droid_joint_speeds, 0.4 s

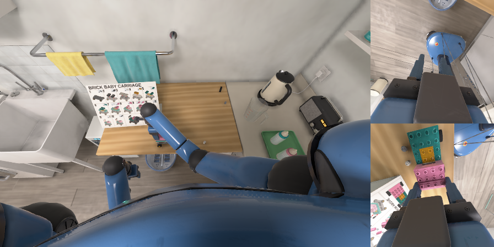R joints -37 26 82 0 -108 135, 482 92 118, 0 0 -100, -99 14 0, 63. L joints 6 -26 135 0 -109 -6, 264 234 91, 0 0 -100, 0 -100 0, 40. Torso joints 831. Base. Head -10 59. Camera 95 -12 833, 51 -9 -86, -17 -99 0

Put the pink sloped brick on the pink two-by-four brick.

[0.00, -0.01, -0.10, 0.00, 0.10, -0.01, 0.44, 0.00, 0.02, -0.01, 0.00, -0.01, 0.00, 0.57, -0.001, 0.000, 0.000, 0.000, 0.00, 0.00]
